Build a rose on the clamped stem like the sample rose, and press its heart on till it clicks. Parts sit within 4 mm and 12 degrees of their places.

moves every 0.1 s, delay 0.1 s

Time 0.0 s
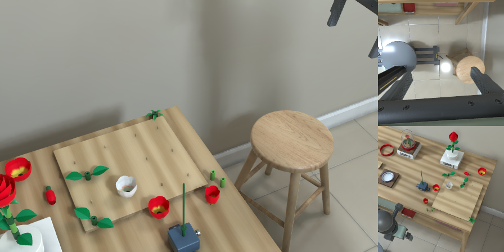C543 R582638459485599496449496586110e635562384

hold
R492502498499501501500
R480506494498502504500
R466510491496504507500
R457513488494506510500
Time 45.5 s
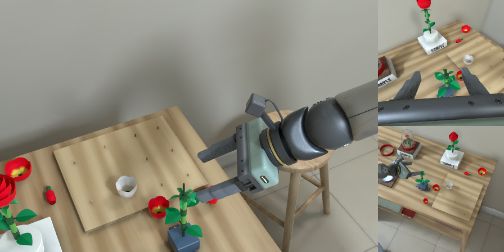C543 R505656383418558503504500600077e617564357

B500493500
B500482500
B500470500
B501459499
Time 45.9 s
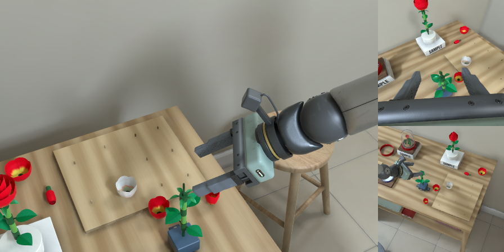C543 R502656390418558503504500600077e614564363

R500500501 B501450499
B500443500
B501439500
B501438499
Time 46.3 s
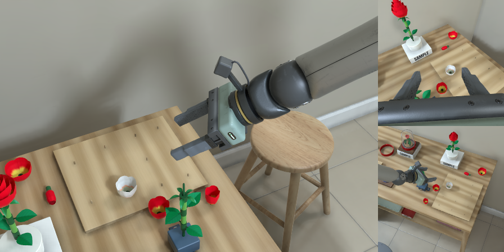C543 R491656412418558503504500600077e603564385

B500439499
B501442500
B501448500
B500457500
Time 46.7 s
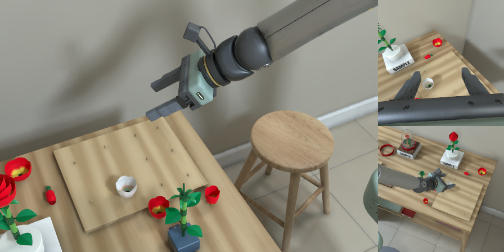C543 R479656436418558503504500600077e591564409

B500468500
B500479500
B501490499
hold
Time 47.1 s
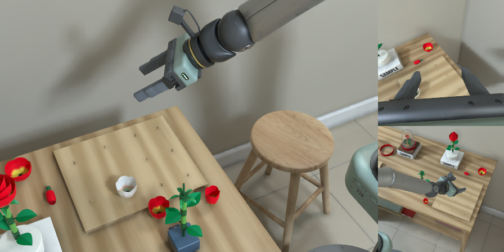C543 R474656446418558503504500600077e586564418

hold
hold
hold
hold
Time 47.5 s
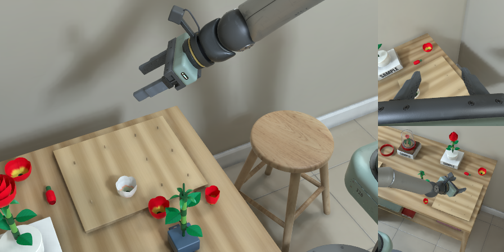C543 R474656445418558503504500600077e587564418

hold
R488505497
R475511494
R464518492
R458522491
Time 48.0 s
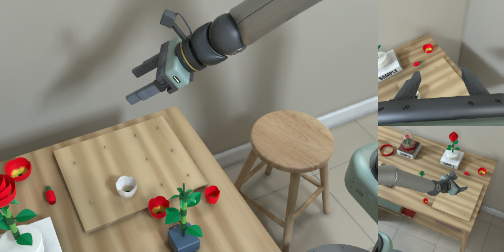C543 R467659443418558504504500600077e576568415

R455525489
R456525490
R457524490
R456525490
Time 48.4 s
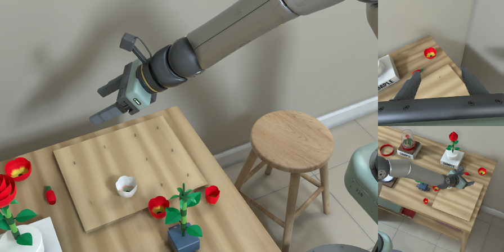C543 R447670439419558503504500600077e558580411

R456526490
R457526490
R457526490500499501500
R458527491
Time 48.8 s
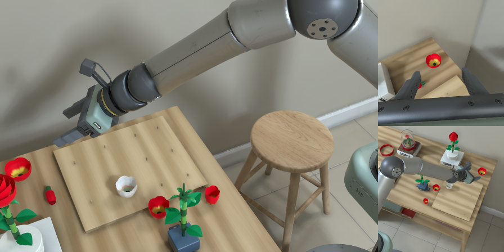C543 R428682434418558503504500600077e543596411

R459528491
R461528492
R470524495
R480518498
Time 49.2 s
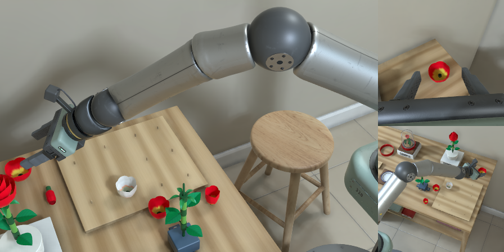C543 R412693430418558503503500600077e534609414

R490509499
hold
hold
hold
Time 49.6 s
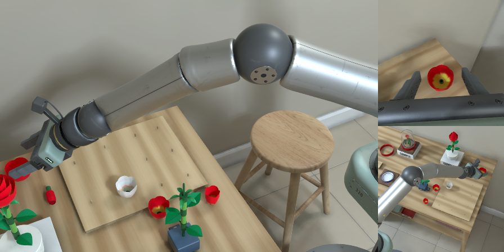C543 R406698429418557503504500600077e530616416

R497507499
R495513498
R494515499
R495512500
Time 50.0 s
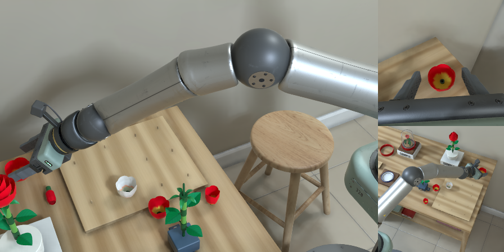C543 R405702429418557503503500600077e528621416

R497509501
R498505500
hold
hold
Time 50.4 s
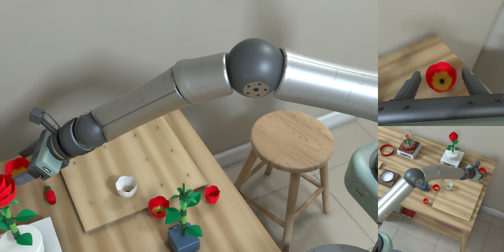C543 R404705429418557503503500600077e527623416

R500500500500500500471
hold
hold
hold
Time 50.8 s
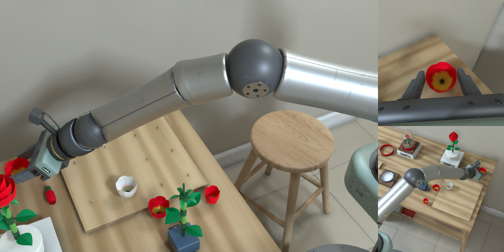C543 R404705429418557503503500600055e527623416

hold
hold
hold
hold
R502487499
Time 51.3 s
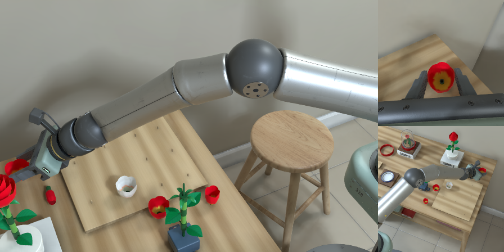C543 R404705429418557503503500600050e527623416

R507473497
R518464491500498500500
R528464485500496500500
R535465483501495500500
